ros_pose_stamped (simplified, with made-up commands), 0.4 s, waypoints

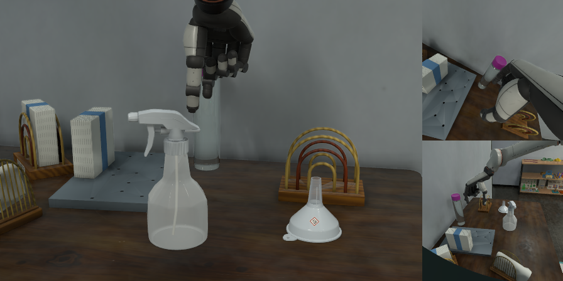R 754 163 185, -4 12 -99, 93 36 1, 60, tips 21 11 177, 21 122 178, 8 62 106, -14 57 94, -30 55 84. Camera -115 -462 400, 79 55 -27, 57 -82 -1
pose: {position: {x: 0.7536, y: 0.1630, z: 0.1849}, orientation: {x: -0.562, y: -0.825, z: -0.038, w: 0.050}}
gripper: {position: 0.0600}
thumb: {thumb_x: 0.0213, thumb_y: 0.0106, thumb_z: 0.1765}
index: {index_x: 0.0214, index_y: 0.1219, index_z: 0.1779}
middle: {middle_x: 0.0085, middle_y: 0.0620, middle_z: 0.1055}
ring: {ring_x: -0.0137, ring_y: 0.0573, ring_z: 0.0937}
little: {little_x: -0.0305, little_y: 0.0555, little_z: 0.0843}

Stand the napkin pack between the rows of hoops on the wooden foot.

pose: {position: {x: 0.7059, y: 0.3201, z: 0.1931}, orientation: {x: -0.547, y: -0.829, z: -0.060, w: 0.095}}
gripper: {position: 0.0596}
thumb: {thumb_x: 0.0214, thumb_y: 0.0112, thumb_z: 0.1766}
index: {index_x: 0.0215, index_y: 0.1224, index_z: 0.1779}
middle: {middle_x: 0.0083, middle_y: 0.0618, middle_z: 0.1050}
ring: {ring_x: -0.0137, ring_y: 0.0570, ring_z: 0.0931}
little: {little_x: -0.0303, little_y: 0.0556, little_z: 0.0843}
